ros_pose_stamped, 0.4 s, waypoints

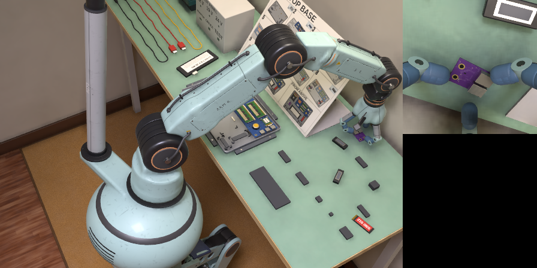R 515 -289 13, 1 0 -100, 36 93 0, 45, tips 0 -30 133, 26 15 133, -27 15 133. Base. Camera -512 -629 1199, 44 45 -78, 71 -70 0
pose: {position: {x: 0.5149, y: -0.2892, z: 0.0135}, orientation: {x: 0.182, y: 0.983, z: 0.001, w: 0.004}}
gripper: {position: 0.0448}
thumb: {thumb_x: 0.0000, thumb_y: -0.0303, thumb_z: 0.1329}
index: {index_x: 0.0264, index_y: 0.0152, index_z: 0.1328}
middle: {middle_x: -0.0265, middle_y: 0.0149, middle_z: 0.1326}
base: {forward: 0.0000, left: 0.0000, turn_left: 0.000}

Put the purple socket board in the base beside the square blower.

pose: {position: {x: 0.5146, y: -0.2887, z: -0.0024}, orientation: {x: 0.177, y: 0.984, z: -0.003, w: 0.002}}
gripper: {position: 0.0450}
thumb: {thumb_x: 0.0000, thumb_y: -0.0302, thumb_z: 0.1329}
index: {index_x: 0.0265, index_y: 0.0152, index_z: 0.1327}
middle: {middle_x: -0.0267, middle_y: 0.0148, middle_z: 0.1325}
base: {forward: 0.0000, left: 0.0001, turn_left: 0.000}
